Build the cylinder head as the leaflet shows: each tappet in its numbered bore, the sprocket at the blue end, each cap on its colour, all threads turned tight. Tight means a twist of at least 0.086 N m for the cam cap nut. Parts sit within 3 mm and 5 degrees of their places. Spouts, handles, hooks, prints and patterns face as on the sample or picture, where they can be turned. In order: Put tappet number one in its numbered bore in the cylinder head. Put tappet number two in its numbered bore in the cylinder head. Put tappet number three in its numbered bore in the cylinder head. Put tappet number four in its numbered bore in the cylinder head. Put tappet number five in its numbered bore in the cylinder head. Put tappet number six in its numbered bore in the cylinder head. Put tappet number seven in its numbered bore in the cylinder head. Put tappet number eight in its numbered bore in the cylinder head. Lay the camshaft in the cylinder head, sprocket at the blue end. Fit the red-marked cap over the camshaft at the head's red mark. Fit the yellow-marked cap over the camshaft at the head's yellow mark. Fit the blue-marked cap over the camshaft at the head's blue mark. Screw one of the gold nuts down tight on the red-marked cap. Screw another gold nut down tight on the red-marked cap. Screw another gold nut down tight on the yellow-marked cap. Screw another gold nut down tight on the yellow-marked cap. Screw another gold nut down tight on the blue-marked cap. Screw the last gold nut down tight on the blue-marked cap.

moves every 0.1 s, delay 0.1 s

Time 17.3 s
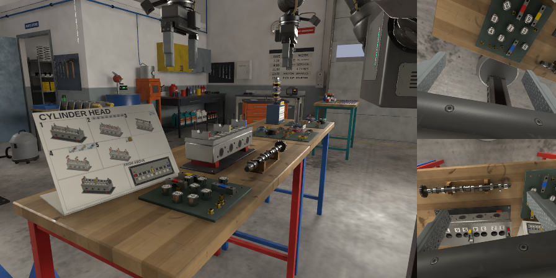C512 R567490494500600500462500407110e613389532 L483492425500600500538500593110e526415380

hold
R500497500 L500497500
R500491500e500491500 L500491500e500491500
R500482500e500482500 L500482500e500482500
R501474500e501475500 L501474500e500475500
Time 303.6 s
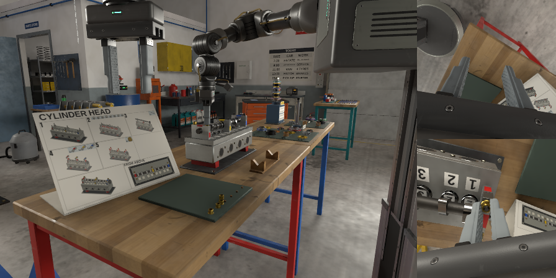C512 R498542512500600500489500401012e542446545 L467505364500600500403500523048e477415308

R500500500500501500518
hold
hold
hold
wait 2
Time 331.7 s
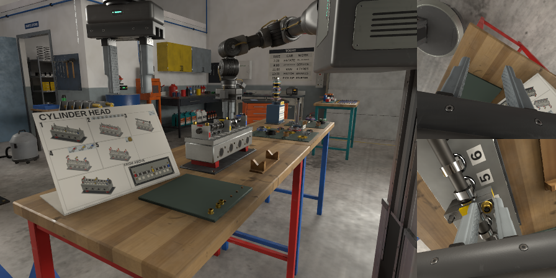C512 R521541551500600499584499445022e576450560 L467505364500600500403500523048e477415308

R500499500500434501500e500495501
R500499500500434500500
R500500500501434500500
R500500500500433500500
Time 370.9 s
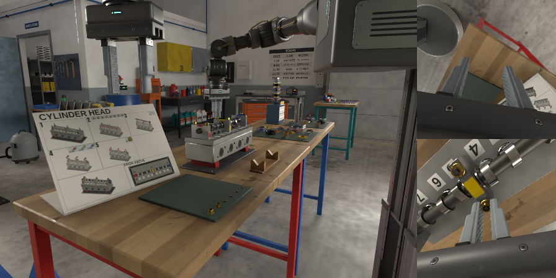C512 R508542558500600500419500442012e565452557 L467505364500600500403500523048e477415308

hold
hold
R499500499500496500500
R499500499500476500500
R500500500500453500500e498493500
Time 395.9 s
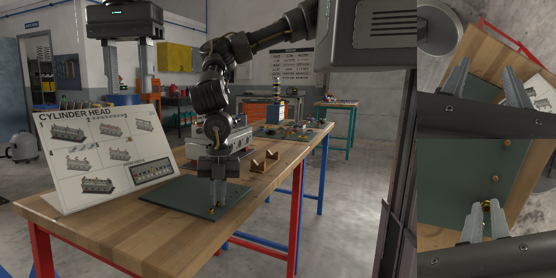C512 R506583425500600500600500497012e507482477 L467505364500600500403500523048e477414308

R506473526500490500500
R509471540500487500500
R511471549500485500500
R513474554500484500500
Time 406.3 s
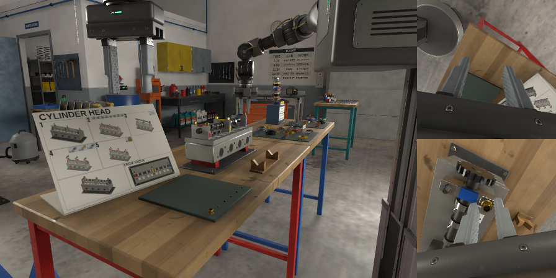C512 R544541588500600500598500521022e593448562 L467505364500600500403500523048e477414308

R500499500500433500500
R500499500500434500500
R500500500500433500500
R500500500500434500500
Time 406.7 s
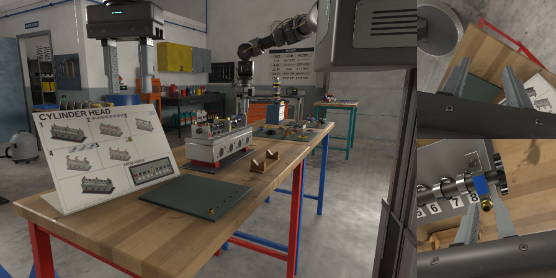C512 R544541588500600500547500588022e593448562 L467505364500600500403500523048e477414308

R500500500500434500500
R500500499500434500500
R501500499500434500500
R501500500500447500500
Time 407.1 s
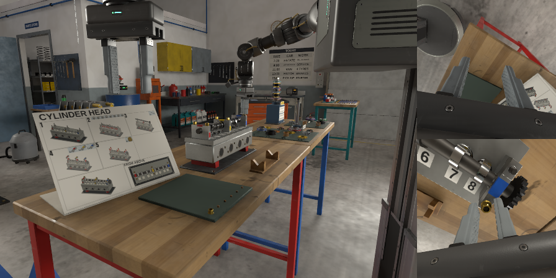C512 R544541588500600500463500593022e593447562 L467505364500600500403500523048e477414308

R500499500500470500500
hold
hold
hold
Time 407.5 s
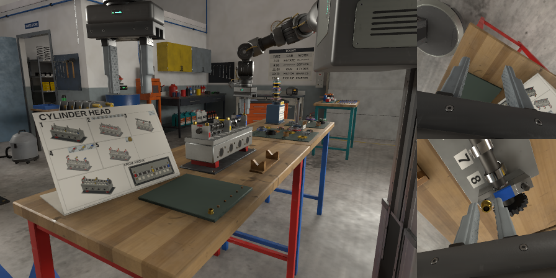C512 R544541588500600500431500573022e593447562 L467505364500600500403500523048e477414308

R501500500500500500478
hold
hold
R500500500
R500500500500514500500
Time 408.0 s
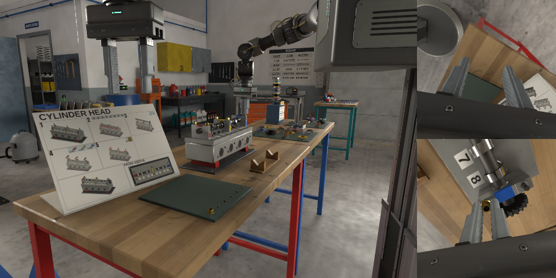C512 R544541588500600500431500573012e593447562 L467505364500600500403500523048e477414308

R500500500500537500500
R500500500500556500500e500500499
R500500500500565500500
R500500500500567500500
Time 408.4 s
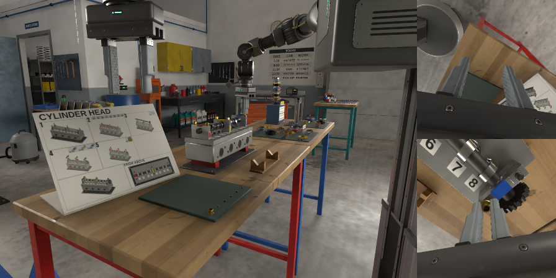C512 R544541588500600500464500593012e593447562 L467505364500600500403500523048e477414308

R500500500500568500500
R500500500500568500500
R500500500500567500500
R500500500500567500500
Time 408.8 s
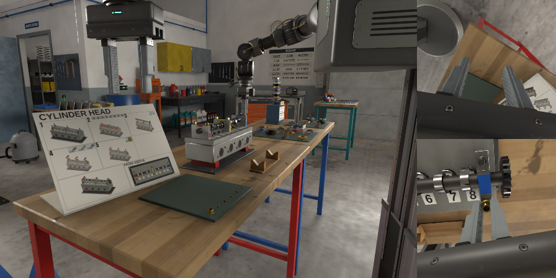C512 R544541588500600500550500587012e594449562 L467505364500600500403500523048e477414308

R500500500500567500500e501501500
R500500500500567500500
R500500500500567500500
R500500500500567500500
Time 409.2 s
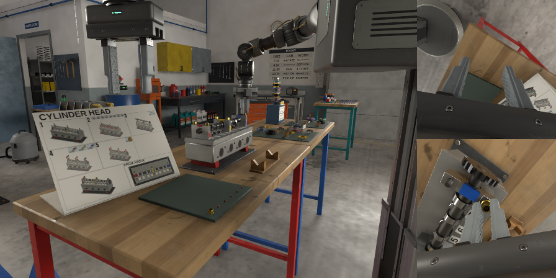C512 R544541588500600500599500517012e594449562 L467505364500600500403500523048e477415308

R500500500500567500500
R500500500500567500500e501499499
R500500500500567500500
R500500500500567500500
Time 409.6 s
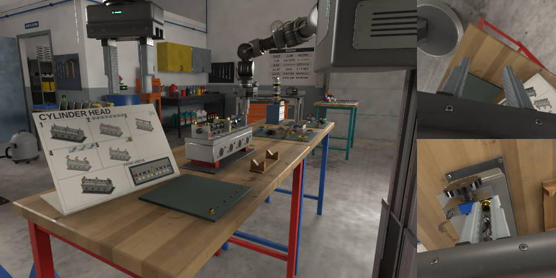C512 R544541588500600500575500434012e594451562 L467505364500600500403500523048e477414308

R500500500500567500500
R500500500500567500500
R500500500500567500500
R500500500500567500500
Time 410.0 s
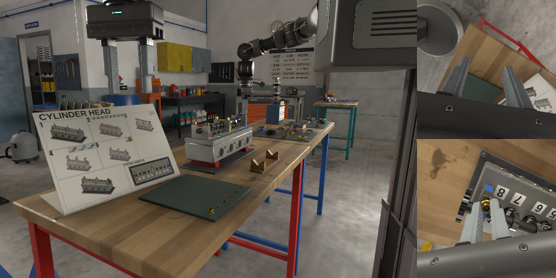C512 R544541588500600500498500400012e594451562 L467505364500600500403500523048e477414308

R500500500500567500500
R500500500500567500500e500500500
R500500500500567500500
R500500500500554500500
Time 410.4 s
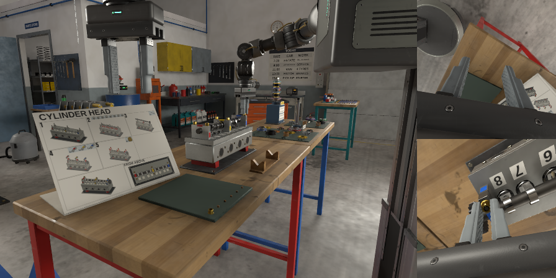C512 R544541588500600500421500438012e595453562 L467505364500600500403500523048e477414308

R500500500500531500500
hold
hold
hold
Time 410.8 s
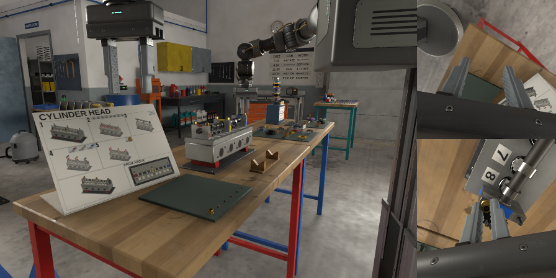C512 R544541588500600500401500483012e594453562 L467505364500600500403500523048e477414308

R500500500500500500510
hold
hold
hold
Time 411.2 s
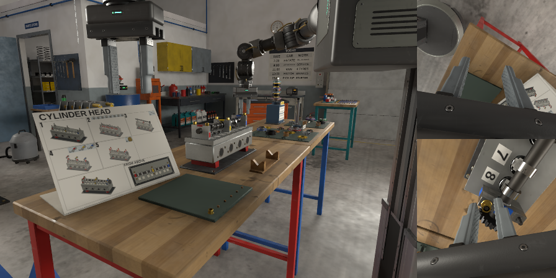C512 R544541588500600500401500483022e594453562 L467505364500600500403500523048e477414308

R500500500500487500500
R500500500500464500500
R500500500500444500500
R500500500500435500500
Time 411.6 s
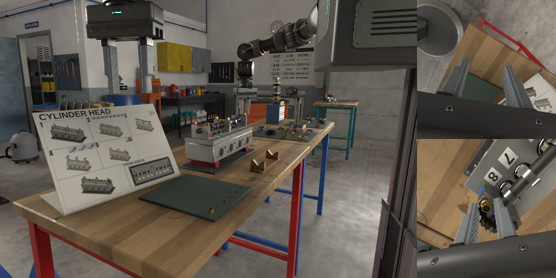C512 R544541588500600500410500456022e594453562 L467505364500600500403500523048e477414308

R500500499500433500500e500495500
R500500499500433500500
R500499500500434500500
R500499500500434500500
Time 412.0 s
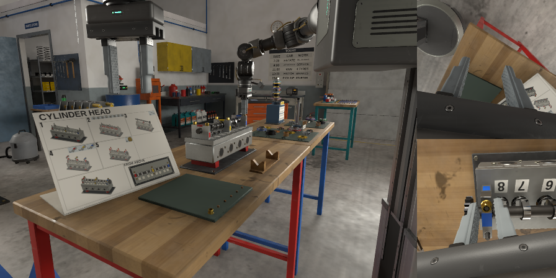C512 R544541588500600500476500403022e594451562 L467505364500600500403500523048e477414308

R500500500500434500500
R500500499500433500500
R500500500500434500500e499496501
R500500500500433500500
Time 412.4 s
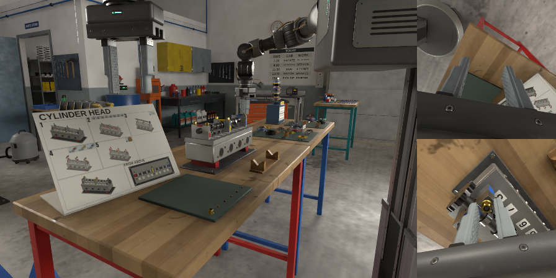C512 R544541588500600500559500419022e594451562 L467505364500600500403500523048e477414308

R500500500500434500500
R500499499500434500500
R501500500500434500500
R501500500500434500500e500496499
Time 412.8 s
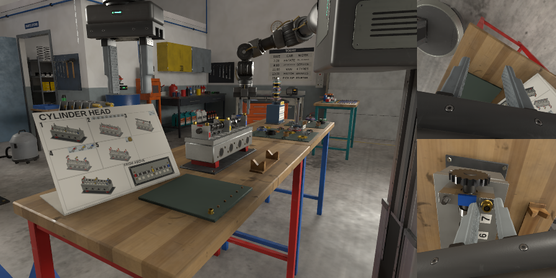C512 R544541588500600500600500493022e594450562 L467505364500600500403500523048e477414308

R501500500500433500500
R499499500500434501500
R500500500500434501500
R500500500500434500500
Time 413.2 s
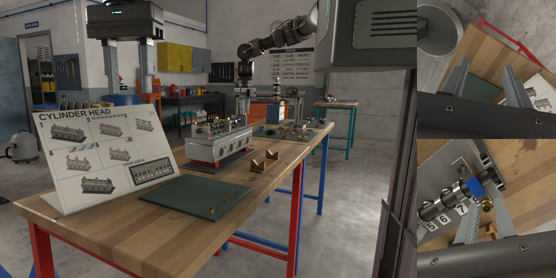C512 R544541588500600500569500572022e593449562 L467505364500600500403500523048e477414308

R501500500501434500500e500495499
R500499500501434500500
R500499500500434500500
R500500499500434500500
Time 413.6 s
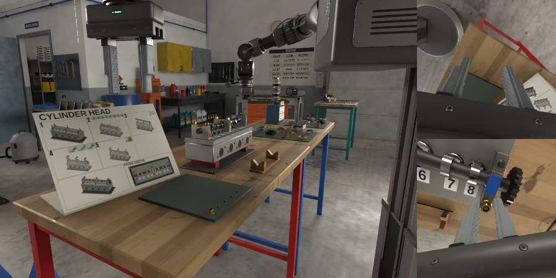C512 R544541588500600500490500599022e594448562 L467505364500600500403500523048e477414308

R500500500500446500500
R500500500500470500500
hold
hold
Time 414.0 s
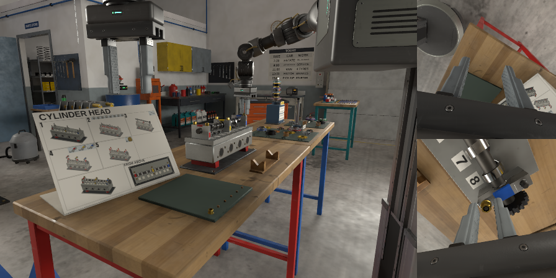C512 R544541588500600500436500577022e593447562 L467505364500600500403500523048e477414308

hold
R500500499500500500478
hold
hold
hold
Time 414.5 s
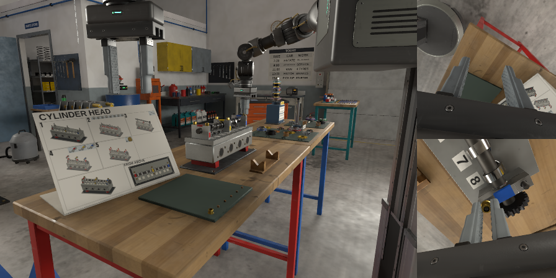C512 R544541588500600500435500576012e593447562 L467505364500600500403500523048e477414308

R500500500500514500500
R500500500500537500500
R500500500500556500500e501501500
R500500500500565500500
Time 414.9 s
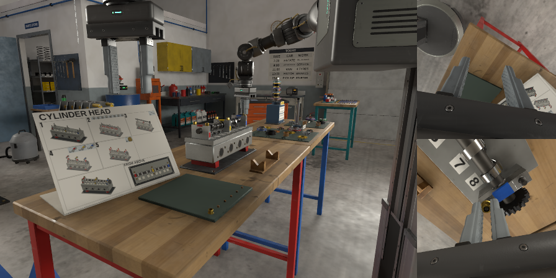C512 R544541588500600500451500587012e593448562 L467505364500600500403500523048e477414308

R500500500500566500500
R500500500500566500500
R500500500500566501500e502501501
R500500500500567500500
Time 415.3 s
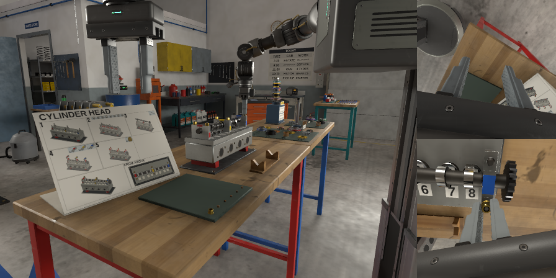C512 R544541588500600500534500594012e593449562 L467505364500600500403500523048e477414308

R500500500500567500500
R500500500500566500500
R500500500500566500500
R500500500500566500500
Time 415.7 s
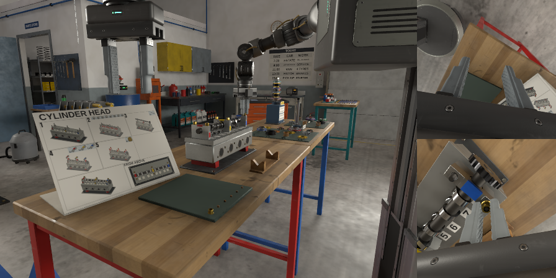C512 R544541588500600500594500534012e594449562 L467505364500600500403500523048e477414308

R500500500500566500500
R500500500500566500500e501500500
R500500500500566500500
R500500500500567500500
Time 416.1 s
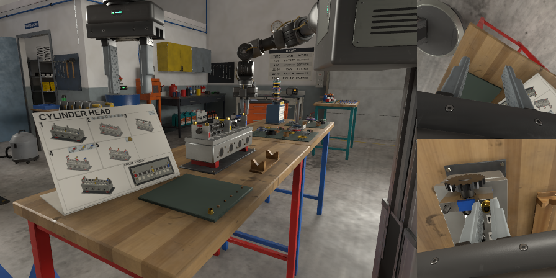C512 R544541588500600500587500450012e594451562 L467505364500600500403500523048e477414308

R500500500500567500500
R500500500500567500500
R500500500500567500500
R500500500500566500500e501499499
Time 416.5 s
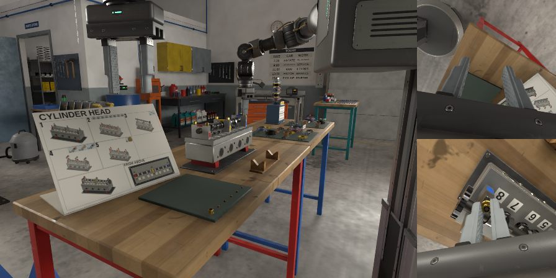C512 R544541588500600500517500401012e594452562 L467505364500600500403500523048e477414308

R500500500500566500500
R500500500500567500500
R500500500500567500500
R500500500500567501500
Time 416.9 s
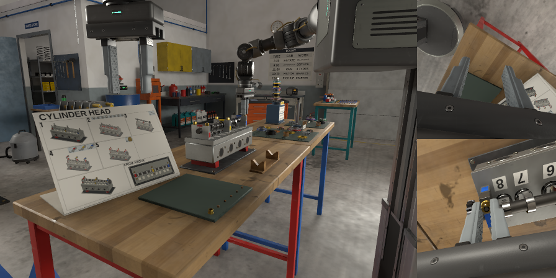C512 R544542588500600500435500424012e594452562 L467505364500600500403500523048e477414308

R500500500500553501500
R500500500500530500500
R500500500500510500500
hold
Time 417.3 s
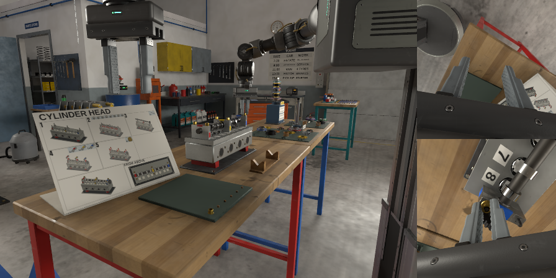C512 R544542588500600500402500482012e595453562 L467505364500600500403500523048e477414308

hold
R500500500500500500510
hold
hold
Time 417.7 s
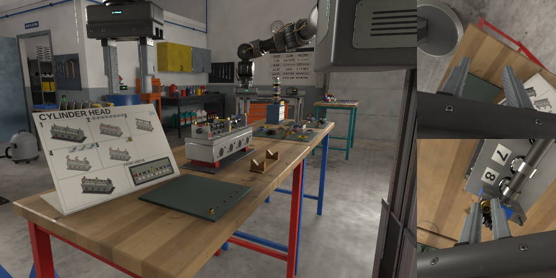C512 R544542588500600500401500484021e595453562 L467505364500600500403500523048e477414308

hold
R500500500500496500500
R500499500500476500500
R500499500500453500500
R500500500500438500500e499495500
